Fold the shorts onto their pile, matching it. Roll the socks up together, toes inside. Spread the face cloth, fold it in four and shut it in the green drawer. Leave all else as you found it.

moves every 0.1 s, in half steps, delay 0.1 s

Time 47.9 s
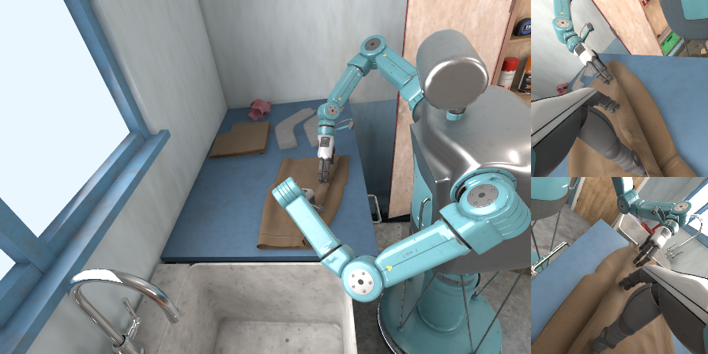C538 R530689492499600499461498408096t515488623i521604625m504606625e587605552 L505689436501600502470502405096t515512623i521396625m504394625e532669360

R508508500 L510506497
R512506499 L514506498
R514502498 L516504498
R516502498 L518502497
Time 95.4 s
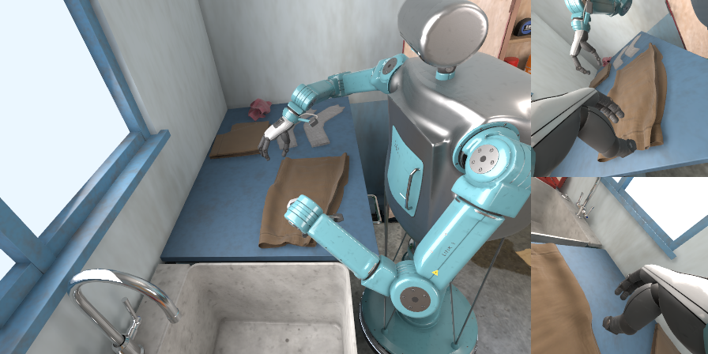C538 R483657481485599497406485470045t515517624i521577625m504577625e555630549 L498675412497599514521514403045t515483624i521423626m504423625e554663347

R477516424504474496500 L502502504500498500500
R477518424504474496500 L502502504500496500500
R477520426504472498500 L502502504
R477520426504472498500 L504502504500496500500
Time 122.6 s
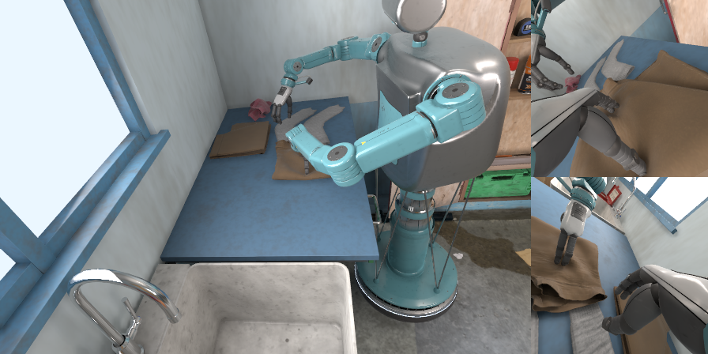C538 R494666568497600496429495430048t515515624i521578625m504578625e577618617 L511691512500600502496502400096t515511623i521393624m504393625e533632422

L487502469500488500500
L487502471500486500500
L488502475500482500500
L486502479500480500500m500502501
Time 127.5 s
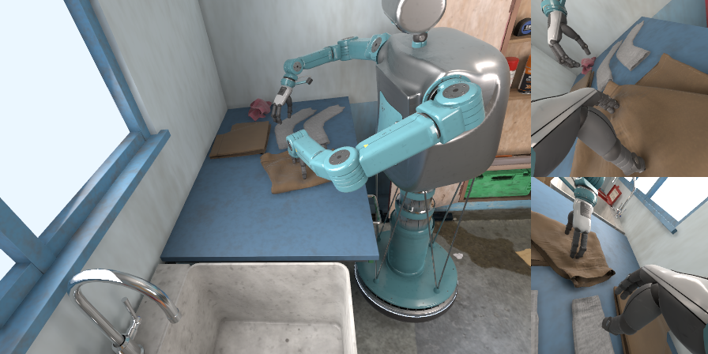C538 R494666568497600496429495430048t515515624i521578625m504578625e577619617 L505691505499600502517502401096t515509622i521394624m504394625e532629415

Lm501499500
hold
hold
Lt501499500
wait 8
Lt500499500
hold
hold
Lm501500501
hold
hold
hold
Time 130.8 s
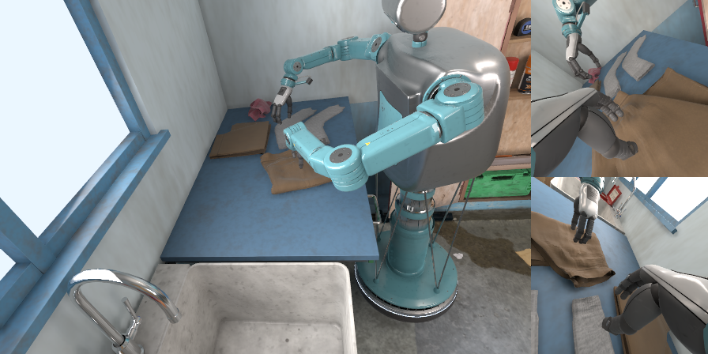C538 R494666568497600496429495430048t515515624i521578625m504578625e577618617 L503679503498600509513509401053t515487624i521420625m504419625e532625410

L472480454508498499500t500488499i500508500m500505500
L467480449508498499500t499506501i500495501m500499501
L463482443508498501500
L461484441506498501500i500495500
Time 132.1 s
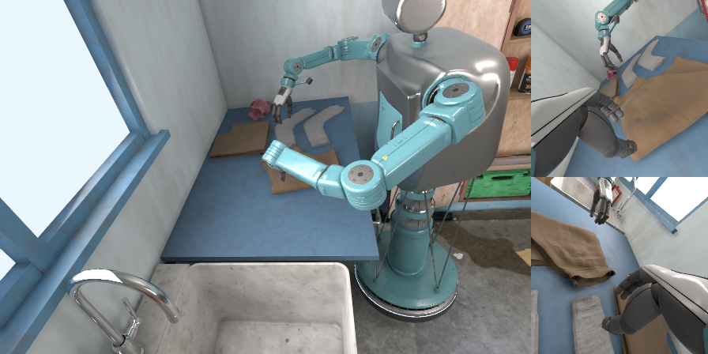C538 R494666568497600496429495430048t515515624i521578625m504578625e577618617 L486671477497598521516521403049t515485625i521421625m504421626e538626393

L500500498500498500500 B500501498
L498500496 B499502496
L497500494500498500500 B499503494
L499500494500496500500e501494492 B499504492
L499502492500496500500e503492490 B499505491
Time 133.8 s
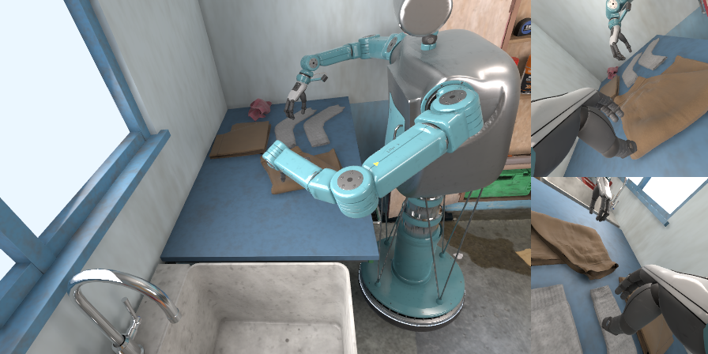C538 R511666573496600497420495441048t515515624i521578625m504578625e599618610 L486671477496598521517521404049t515485625i521421625m504421626e531624386

R498500500500502500500 L495500487500494500500 B498508485
L499500488500494500500 B498507486
L499500490500494500500 B498506488
R500502500 L498500492500496500500 B498506490
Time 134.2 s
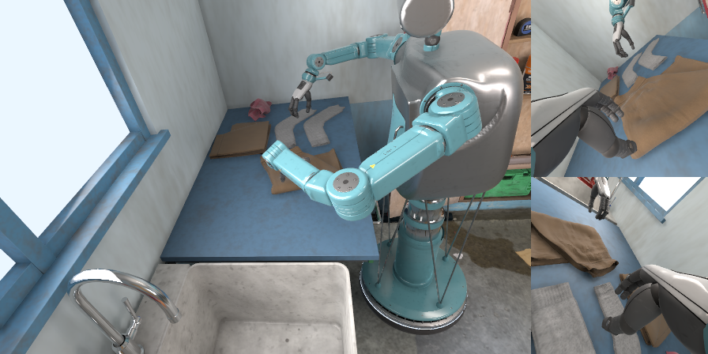C538 R516666575496600497416495445048t515515624i521578625m504578625e606618608 L486671477496598521517521404049t515485625i521421625m504421626e529624384

L498500492500496500500 B498505491
L498500494 B499504492
L499500496500498500500 B499503494
B500502496
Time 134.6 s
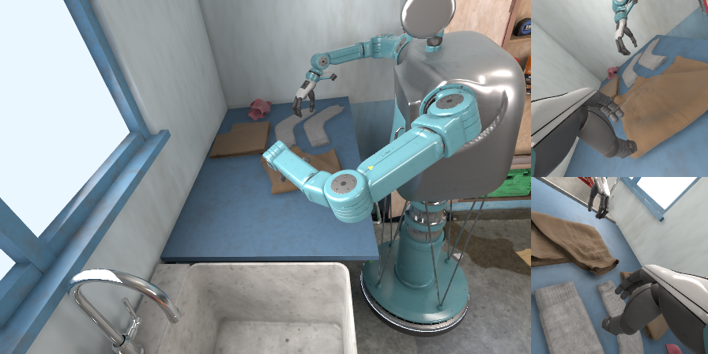C538 R519666575496600497415495448048t515515624i521578625m504578625e610618606 L486671476496598521517521404049t515485625i521421625m504421626e527623383

hold
L499500498
hold
L499500498500498500500 B499501499
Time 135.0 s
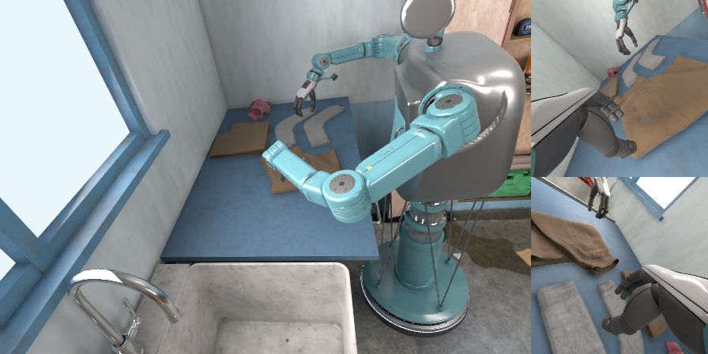C538 R520666575496600497415495448048t515515624i521578625m504578625e611618605 L486671476497598521516521404049t515485625i521421625m504421626e527623382

B499501498
B499501497
L499500498 B500501497
L499500498500498500500 B500502496
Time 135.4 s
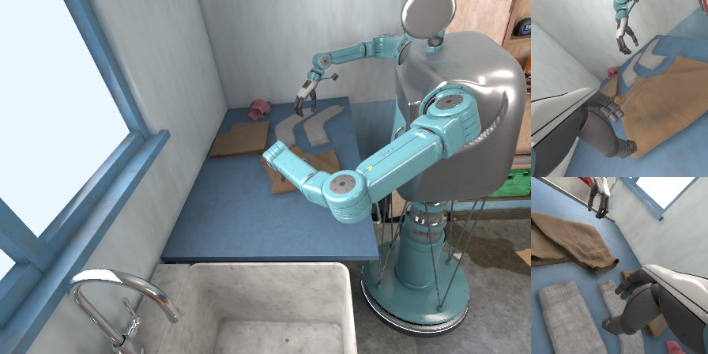C538 R521666575496600497414495449048t515515624i521578625m504578625e612618605 L486671476496598521517521404049t515485625i521421625m504421626e527623382

L499500496 B499502496
L501500496500498500500 B499503496
L501500496 B499503495
L498502494500498500500 B499503494
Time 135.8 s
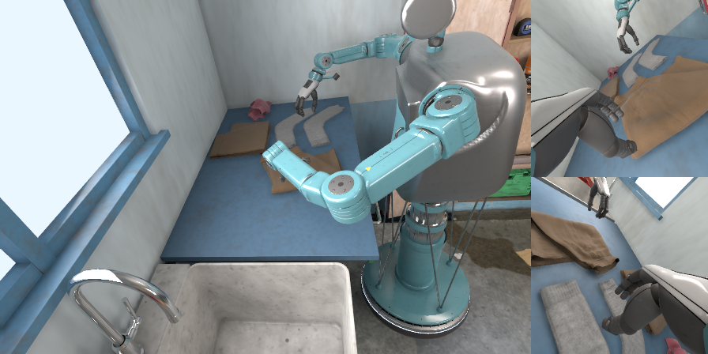C538 R522666576496600497414495450048t515515624i521578625m504578625e614618604 L486671476496598521517521404049t515485625i521421625m504420626e526623382

L498500494 B499503494
L501500496500498500500 B499503494
L498500494500496500500 B499503493
L498500494500496500500 B499504493
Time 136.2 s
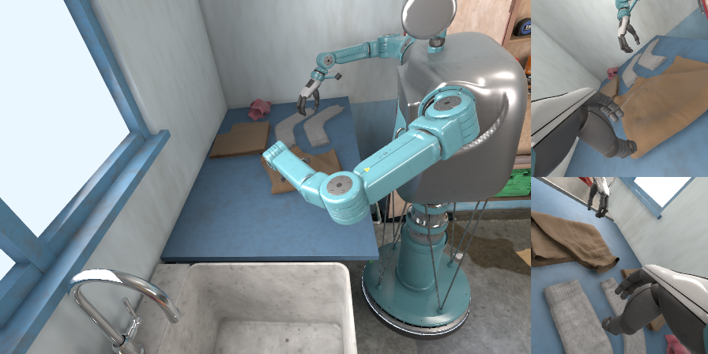C538 R524666576496600497413495451048t515515624i521578625m504578625e616618603 L486671476496598521516521404049t515485625i521421625m504421626e525623381

L498500494500496500500 B499504493
L499500492 B499504492
L499500492500496500500 B499504492
L500500494 B499504491
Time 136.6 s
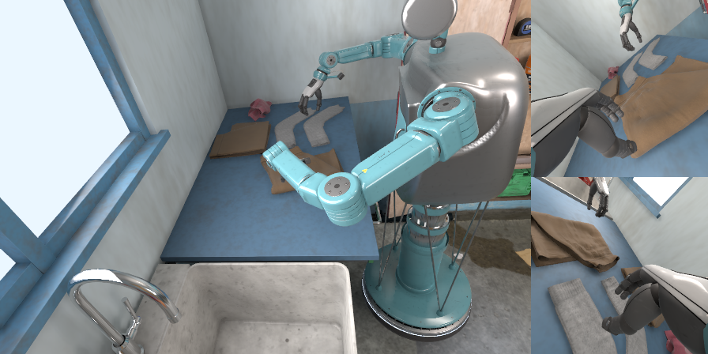C538 R526666576496600497412495453048t515515624i521578625m504578625e620618601 L486671476497598521517521404049t515485625i521421625m504420626e524623380

L504496494500496500500 B498504491
R510498503 L510494503500500500500 B500499502
L514492507
L514492507499502503500 B501496506
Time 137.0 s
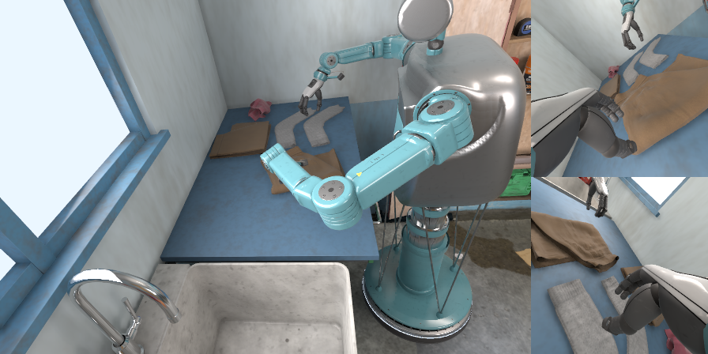C538 R526666575496600497411495455048t515515624i521578625m504578625e622619599 L485672475498598521517521404049t515485625i521421625m504421626e522623379

B501497506
R518502506
hold
hold
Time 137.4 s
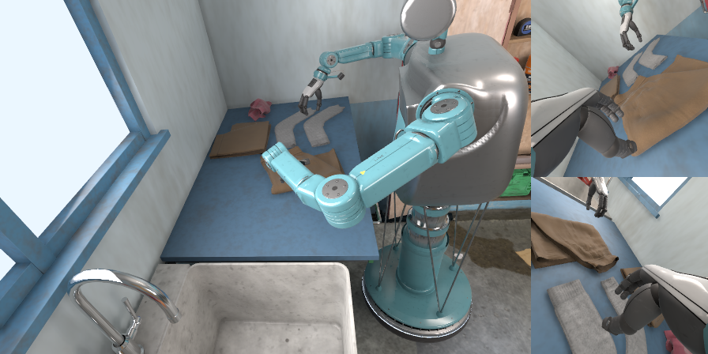C538 R526666576495600498411495454048t515515624i521578625m504578625e620618600 L486671476497598521517521404049t515485625i521421625m504420626e523623379

hold
L505496502
hold
R505498502
hold
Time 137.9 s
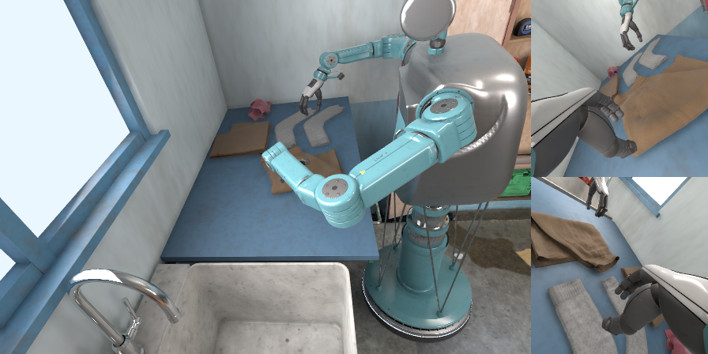C538 R526666576496600498411495454048t515515624i521578625m504578625e620619600 L486671476497598521517521404049t515485625i521421625m504420626e523623379

hold
hold
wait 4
E506500
E527500
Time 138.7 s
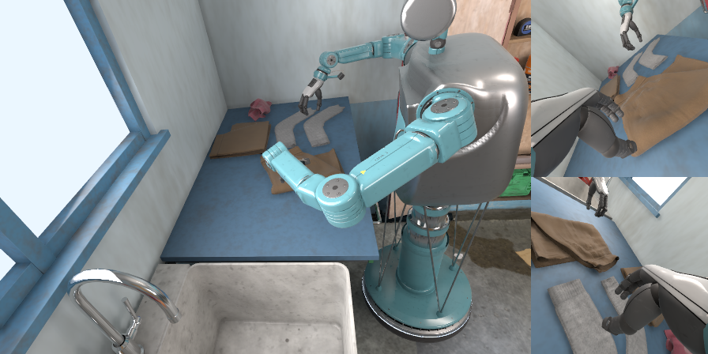C538 R526666576496600498411495454048t515515624i521578625m504578625e620619600 L486671476497598521517521404049t515485625i521421625m504420626e523623379

E557500
E585500
E597500
E588500
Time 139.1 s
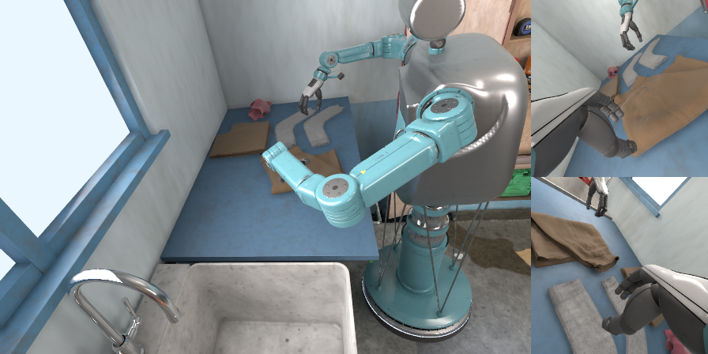C538 R526666576496600498411495454048t515515624i521578625m504578625e620619600 L486671476497598521517521404049t515485625i521421625m504420626e523623379

E560500
hold
hold
hold
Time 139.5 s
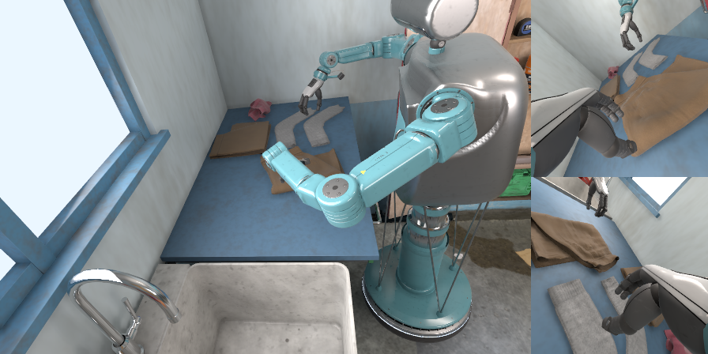C538 R526666576496600498411495454048t515515624i521578625m504578625e620619600 L486671476497598521517521404049t515485625i521421625m504420626e523623379

hold
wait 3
E490497
E469490
E440481
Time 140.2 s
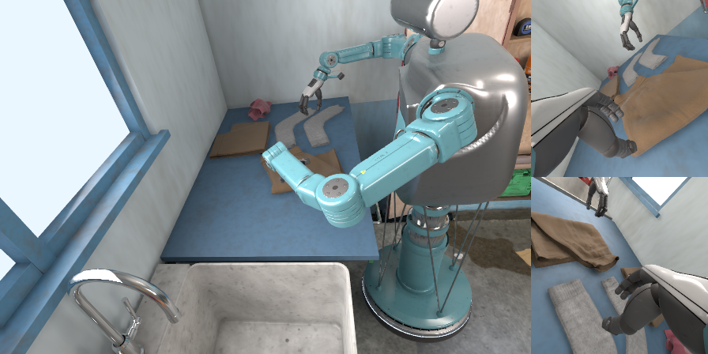C538 R526666576496600498411495454048t515515624i521578625m504578625e620619600 L486671476497598521517521404049t515485625i521421625m504420626e523623379

E410471
E383462
E361455
E347450
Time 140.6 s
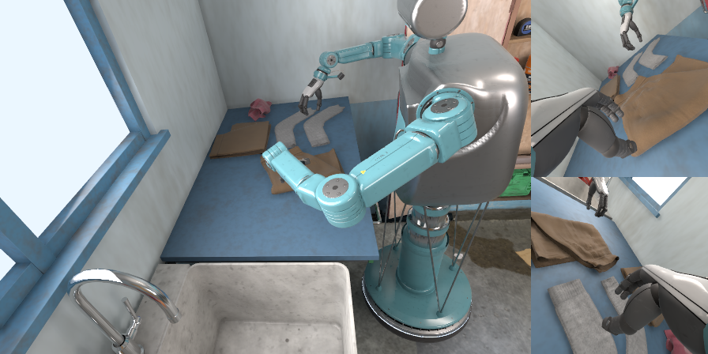C538 R526666576496600498411495454048t515515624i521578625m504578625e620619600 L486671476497598521517521404049t515485625i521421625m504420626e523623379

E341448
E343449
E353452
E371458
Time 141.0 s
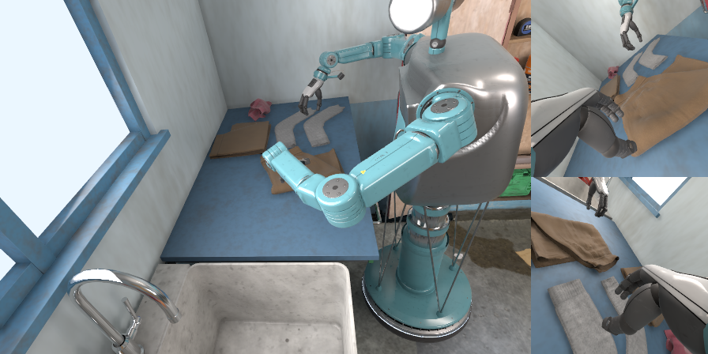C538 R526666576496600498411495454048t515515624i521578625m504578625e620619600 L486671476497598521517521404049t515485625i521421625m504420626e523623379

R503500502 E396466
E426476
E458486
hold
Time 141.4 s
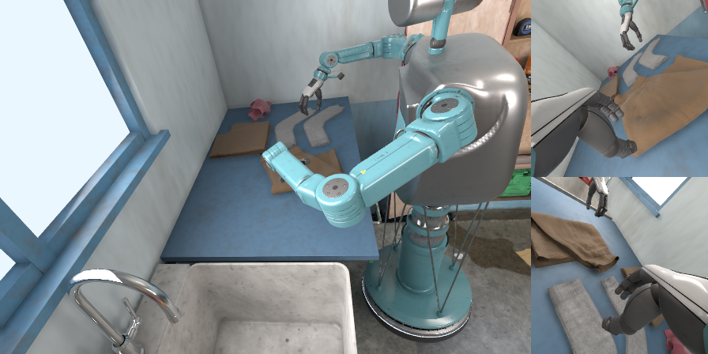C538 R526666576496600498411495454048t515515624i521578625m504578625e620619600 L486671476497598521517521404049t515485625i521421625m504420626e523623379

hold
hold
hold
hold
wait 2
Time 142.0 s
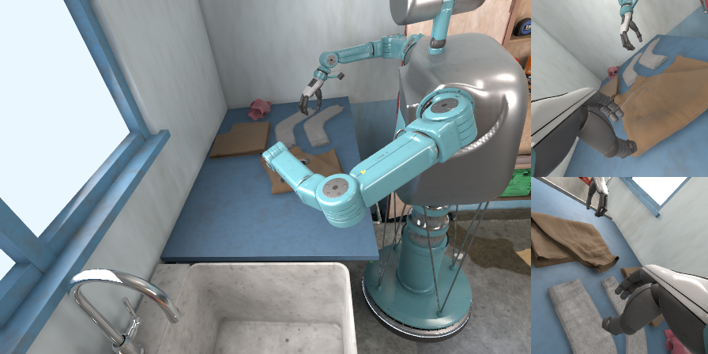C538 R526666576496600498411495454048t515515624i521578625m504578625e620619600 L486671476497598521517521404049t515485625i521421625m504420626e523623379

L504498504 B500501500
L505498509 B499504500
L504498515 B499506500
L504498517 B499508500
L504500521 B499510500
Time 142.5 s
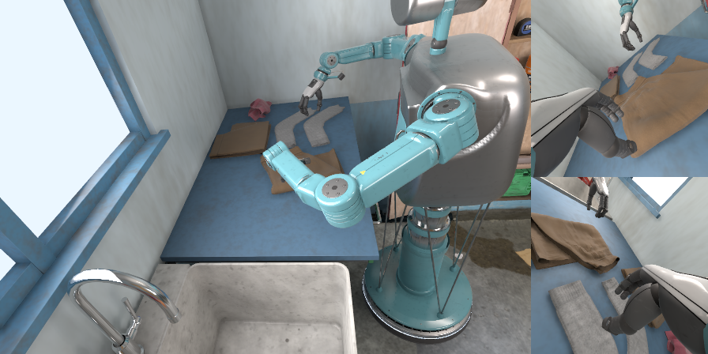C538 R527666574496600497411495454048t515515624i521578625m504578625e620619599 L486671476496598521517521404049t515485625i521421625m504420626e523623379

L504500523 B499512500
L503500526 B499513501
L503500528 B499514501
L505500531 B498515500
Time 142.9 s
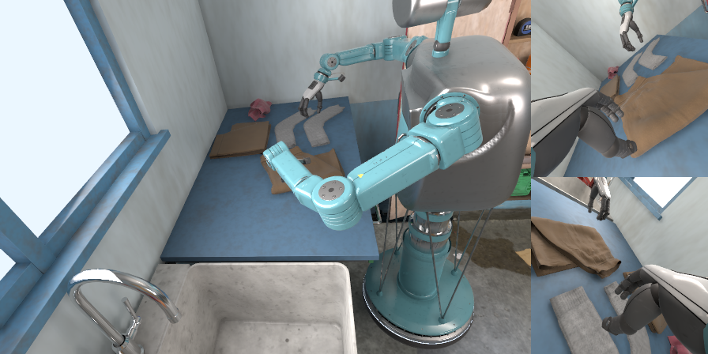C538 R526666569496600498411495454048t515515624i521578625m504578625e619619594 L486671476497598521517521404049t515485625i521421625m504420626e520623378

L503500530 B498515500
L505500531 B498515500
L503500528 B499514500
L503500526 B499513500
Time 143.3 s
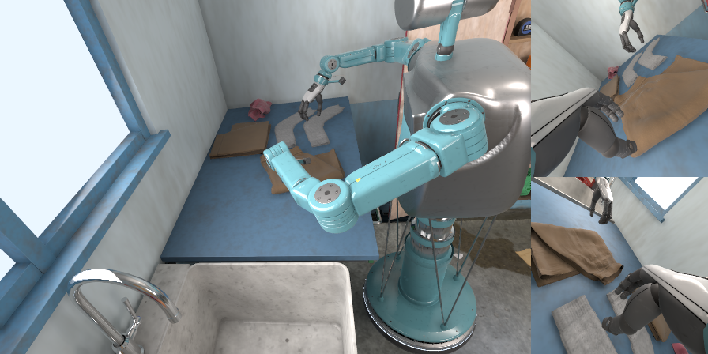C538 R525666562496600498411495454048t515515624i521578625m504578625e618619587 L486671476497598521517521404049t515485625i521421625m504420626e518624377

L503500524 B499512500
L504500521 B499510500
L502500516 B499508501
L501500514 B499506501
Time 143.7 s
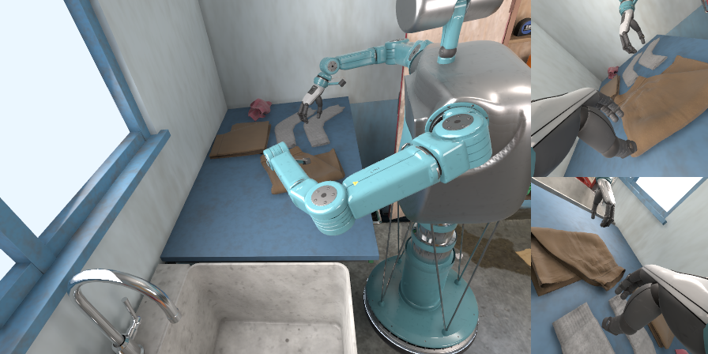C538 R524666557496600498411495454048t515515624i521578625m504578625e617619582 L486671476497598521517521404049t515485625i521421625m504420626e516624376

L501500510 B499504500
hold
L498500500 B499501498
L490500495500498500500 B497501495
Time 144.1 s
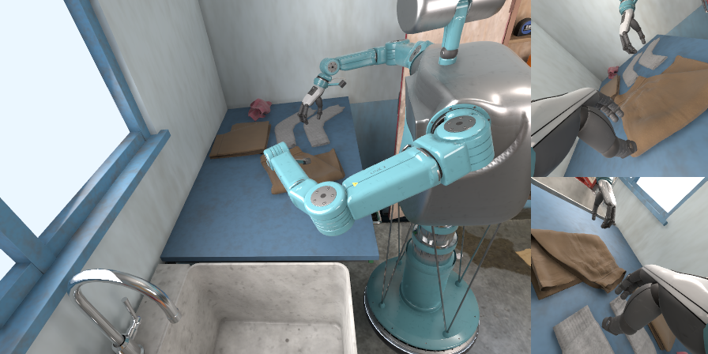C538 R524666556496600498411495454048t515515624i521578625m504578625e617619580 L486671476496598521517521404049t515485625i521421625m504420626e516624376

L483500488500496500500 B494501492
L480500484500494500500 B491502488
L474500481500494500500 B489502485
L470500479500494500500e499492492 B488503483
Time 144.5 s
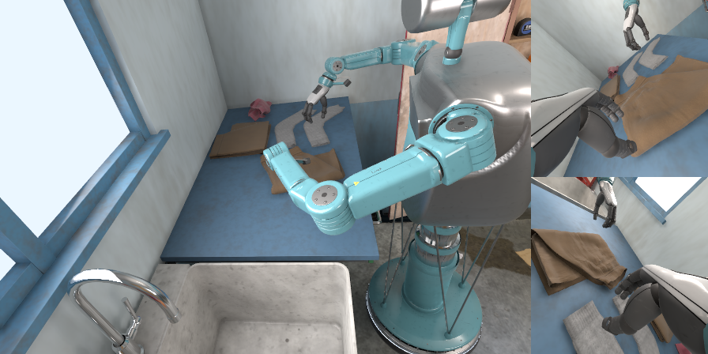C538 R530666557496600498410495457048t515515624i521578625m504578625e623619578 L486671476497598521518521404049t515485625i521421625m504420626e517624376

L467500478500492500500 B487503482
L465500476500492500500 B486503481
L465500477500492500500 B486503481
L467500477500492500500 B486503482
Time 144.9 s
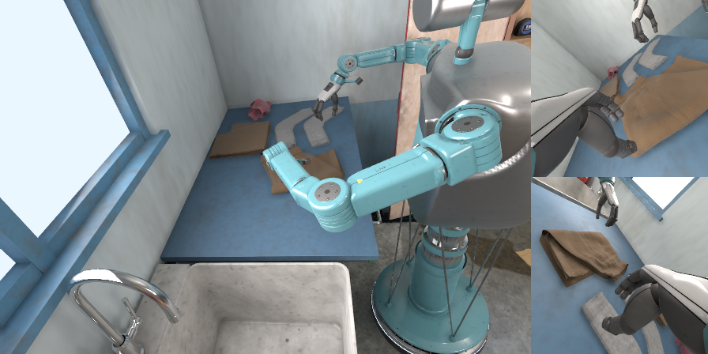C538 R543666559495600498408495462048t515515624i521578625m504578625e636619575 L486671476497598521517521404049t515485625i521421625m504420626e518623377

L468500478500492500500 B487503483
L472500480500494500500 B489503485
L478500486500496502500 B491502488
L482500490500496500500 B493501491
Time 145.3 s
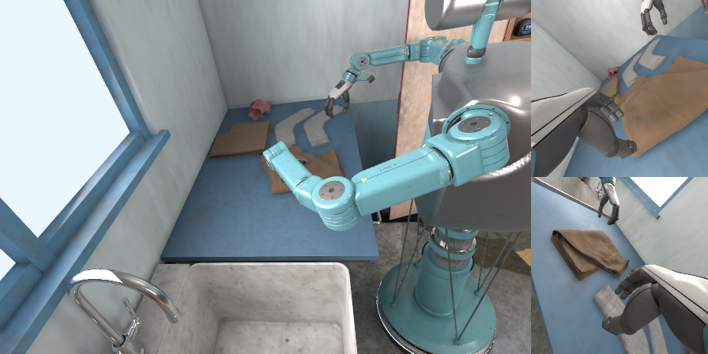C538 R553666560495600498406495466048t515515624i521578625m504578625e648619571 L486671475497598521517521404049t515485625i521421625m504420626e520623378

L490500494 B496501494
hold
hold
R498500500 L498502500
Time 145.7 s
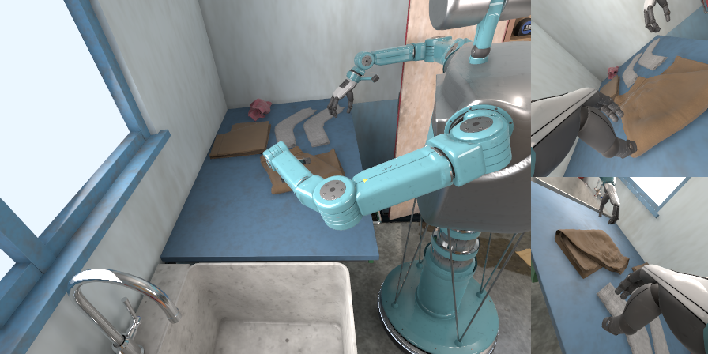C538 R556666560495600498405495468048t515515624i521578625m504578625e652619570 L486671476497598521517521404049t515485625i521421625m504420626e521623378

hold
hold
E502501
E515505
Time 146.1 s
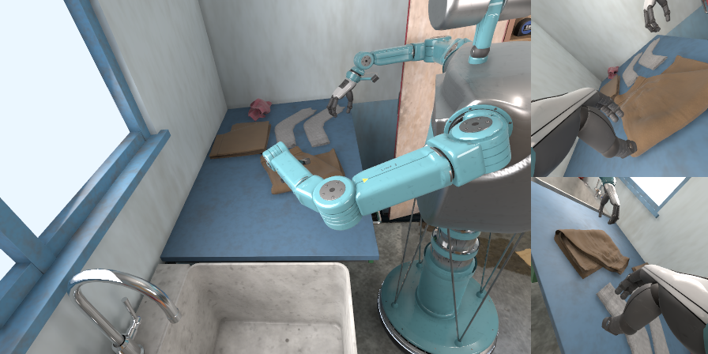C538 R556666560495600498405495468048t515515624i521578625m504578625e652619570 L486671476497598521517521404049t515485625i521421625m504420626e521623378

L500500500 E540514
E572526
E603537
E628546
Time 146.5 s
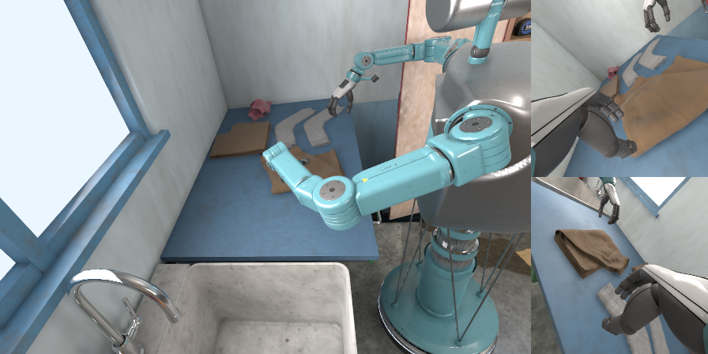C538 R556666560495600498405495468048t515515624i521578625m504578625e652619570 L486671476497598521517521404049t515485625i521421625m504420626e521623378

E644552
E650554
E645553
E630547
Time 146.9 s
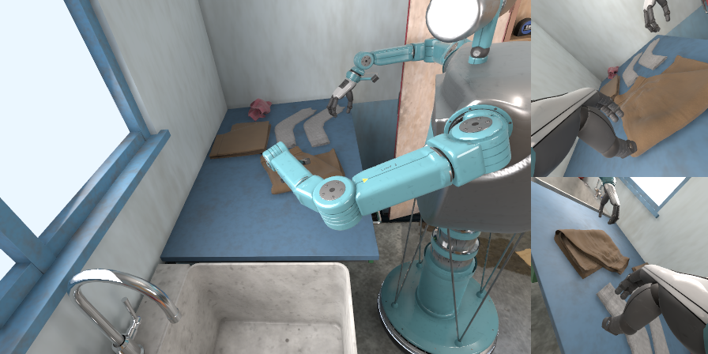C538 R556666560495600498405495468048t515515624i521578625m504578625e652619570 L486671476497598521517521404049t515485625i521421625m504420626e521623378

E606538
E574526
hold
hold
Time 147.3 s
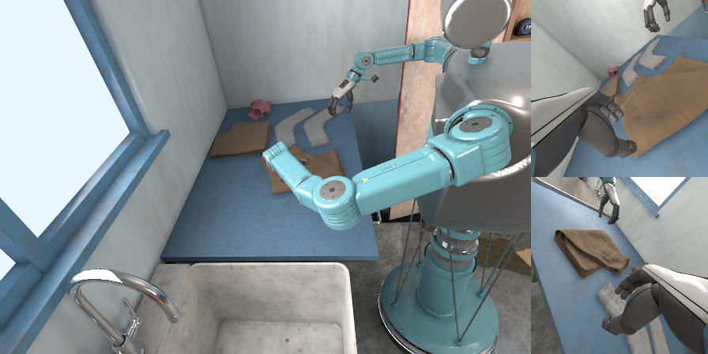C538 R556666560495600498405495468048t515515624i521578625m504578625e652619570 L486671476497598521517521404049t515485625i521421625m504420626e521623378

hold
hold
hold
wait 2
R494500481500508500500t500498500i500502500m500502500
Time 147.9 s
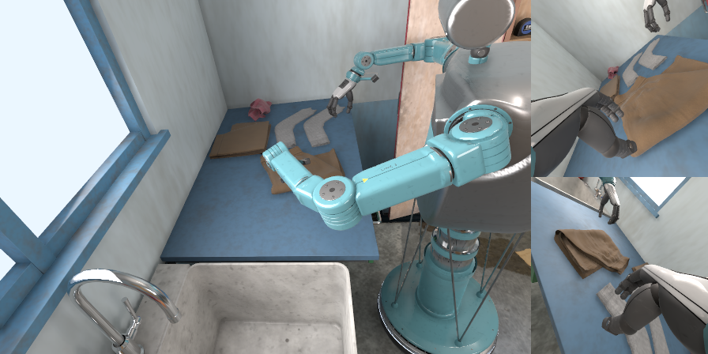C538 R556666560495600498405495468048t515515624i521578625m504578625e652619570 L486671476497598521517521404049t515485625i521421625m504420626e521623378

R490500461501516502500
R487500452501520504500
R486502448501522502500
R485502446501524502500 L500500500500502500500
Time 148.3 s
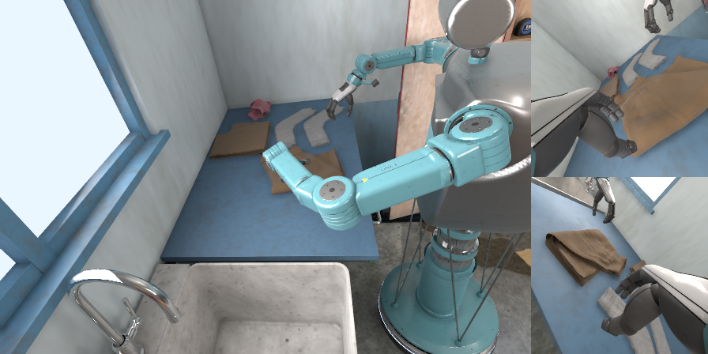C538 R554666552494600500402494479051t515514624i521580625m504580625e651620570 L486671476497598521517521404049t515485625i521421625m504420626e521623378

R485500446501526504500
R484500444501526504500 L500502500
R484502444501526504500 L501502502
R484502444501528504500 L499502503
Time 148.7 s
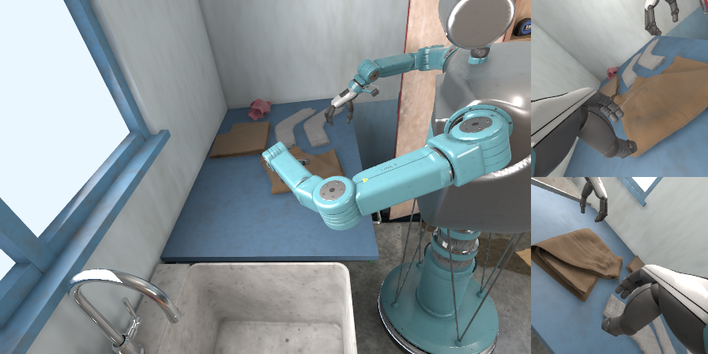C538 R551666540492600502400492498051t515514624i521580625m504580625e647626568 L486671476497598521516521404049t515485625i521421625m504420626e521623378

R484502444501530504500
R482502443501530504500 L500502500500502500500
R482502443501530504500 L501502502
R482504445501530502500 L501502502503502501500
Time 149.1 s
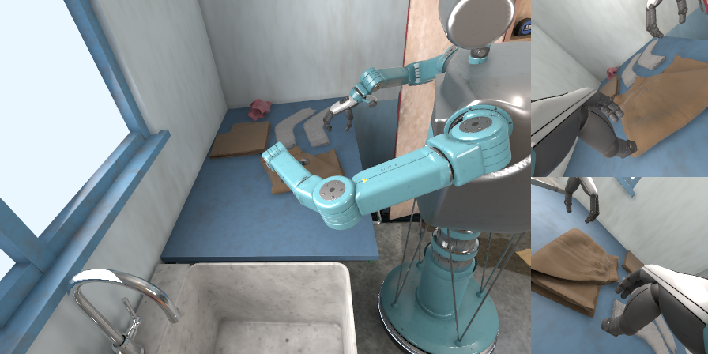C538 R547667528490599505403489520051t515514624i521580625m504580625e636638564 L486672476497598521516521403049t515485625i521421625m504420626e521624379

R483504447503530503500 L501502502
R484504449503532503500
R484504449501532504500 L499502503
R484506450501532504500 L499504503500502500500
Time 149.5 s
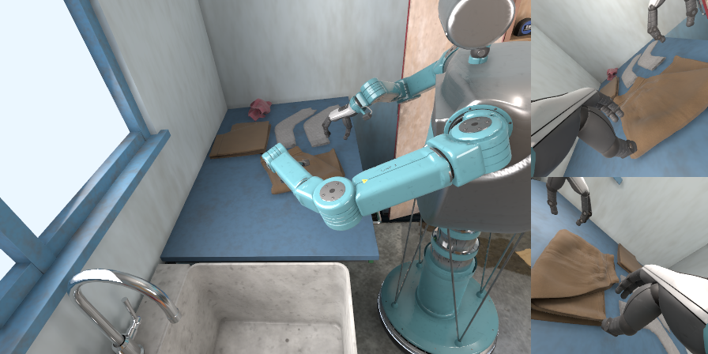C538 R543667517489599508410486542051t515514624i521580625m504580625e620649554 L486672476497598522515522404049t515485625i521421625m504420626e521624379

R485506454501530502500e435518447 L501504502
R487504460501524502500e436482478 L500504500
R490502468501518502500e436442510
R490502468501514502500e421394529 L501502502
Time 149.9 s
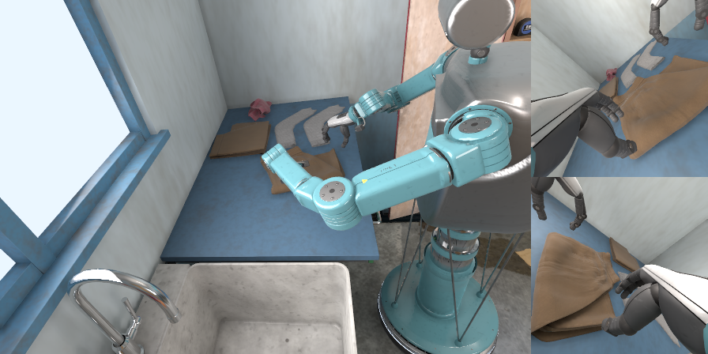C538 R540668507488599511421484559051t515514624i521580625m504580625e606652544 L486673477497598522514522403049t515485625i521421625m504420626e521625379

R493504477501518502500e414362527 L501502502
R494506481500526500500e415370498 L499504503
R490508474501532502500e418392465 L499504503500502500500
R488506468501532502500e424414445 L501506502
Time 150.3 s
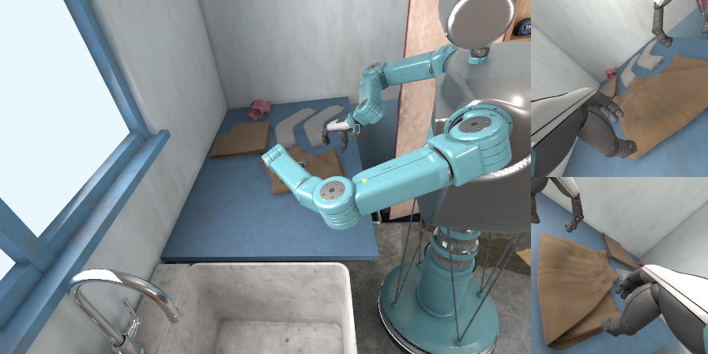C538 R538669502489598514431482570051t515514624i521580625m504580625e589627547 L486674477497598522514522403049t515485625i521421625m504420626e521625380

R488506468501532502500e438436438 L501506502
R488506470501532504500e450454436 L501504502
R487506473501530504500e460466439 L501504504501502502500
R488510476501524502500e471482448 L501508504
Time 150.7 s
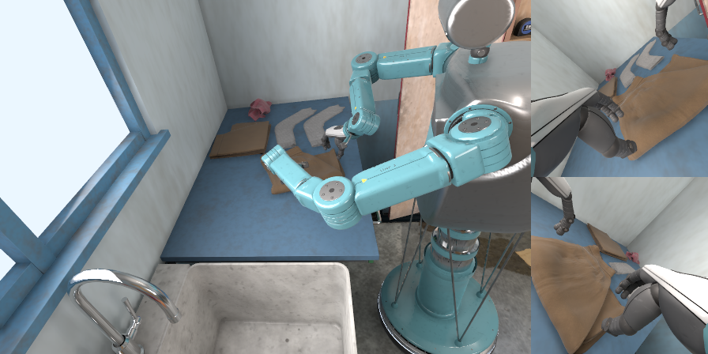C538 R536671496490598518451479584051t515514624i521580625m504580625e574612534 L486675478497598522513522403049t515485625i521421625m504420626e521626381

R489514478500518500500e480492456 L499508504
R491516480500516500500e483494459 L501510502
R491520480501516502500e485500459 L501514502
R490522482501514502500e488508464 L501516504500502500500
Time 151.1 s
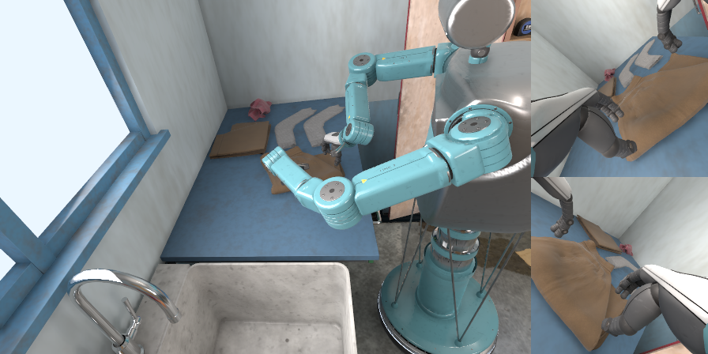C538 R534674491492598520464478591051t515514624i521580625m504580625e569609524 L486677478497597522512522403049t515485625i521421625m504420626e522627381

R491524486500514500500 L499516504
R494524489500514500500 L501516504
R494524489500512500500 L502514506
R494522489500512500500 L499514504
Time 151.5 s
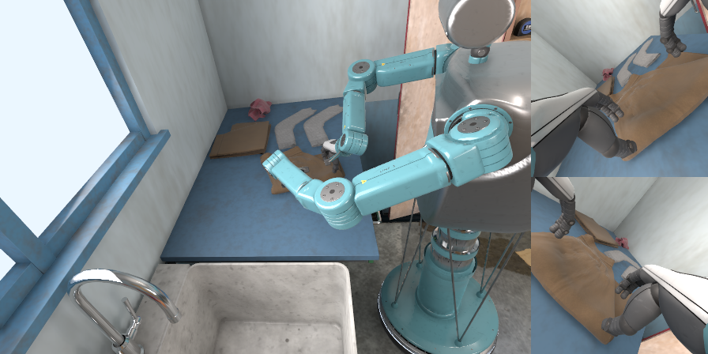C538 R532679488494598521474478594051t515514624i521580625m504580625e567613517 L486680479497597522511522403049t515485625i521421625m504420626e522629383

R496520493500510500500 L499514503
R497512497 L501508502500502500500
hold
hold
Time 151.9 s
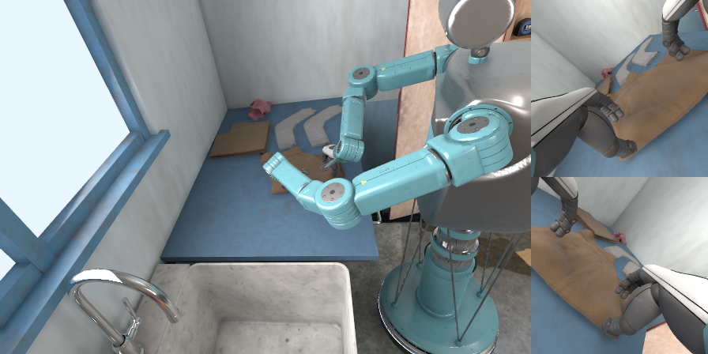C538 R531683487495598522479478595051t515514624i521580625m504580625e567616513 L486682480497597522511522403049t515485625i521421625m504420626e523630384

hold
hold
hold
R498500501
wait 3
